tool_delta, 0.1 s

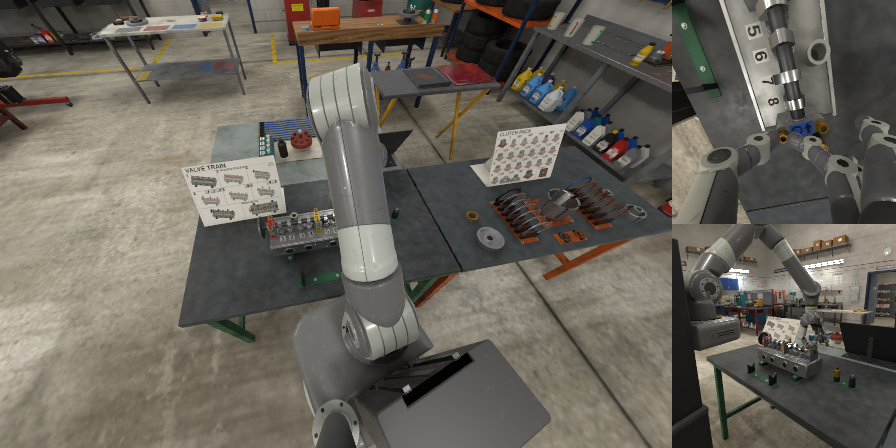R 118 755 605, 0 100 0, 9 0 100, 8, tips 0 -18 175, 30 100 174, 0 14 178, -30 96 176. Base. Head -26 55. Camera 960, 0 82 58, 100 0 0

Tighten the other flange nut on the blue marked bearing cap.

R499500500500500556492t500506498i500495502m500490496r500499500 B500500500 E501500
